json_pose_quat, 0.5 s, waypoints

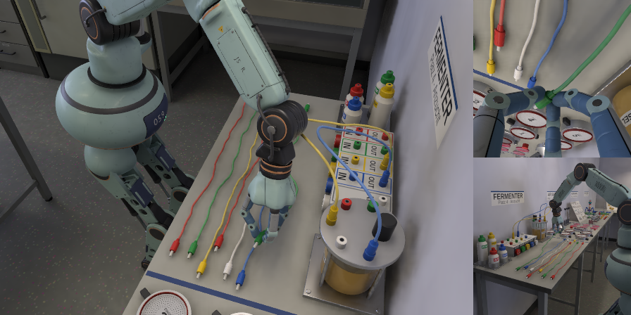R 510 -370 88, 0 -32 -95, 100 -9 3, 6, tips 0 -18 146, 6 5 142, -6 5 143. Base. Camera 602 -827 756, -23 69 -69, 95 31 -1
{"arm": {"position": [0.510, -0.370, 0.088], "rotation": [0.119, 0.730, 0.663, -0.111], "gripper": 0.006, "thumb": [0.000, -0.018, 0.146], "index": [0.006, 0.005, 0.142], "middle": [-0.006, 0.005, 0.143]}, "base": [0.000, 0.000, 0.000]}

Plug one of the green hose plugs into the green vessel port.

{"arm": {"position": [0.514, -0.311, 0.065], "rotation": [0.186, 0.817, 0.546, -0.009], "gripper": 0.004, "thumb": [0.000, 0.002, 0.135], "index": [-0.010, -0.006, 0.129], "middle": [0.013, -0.009, 0.129]}}
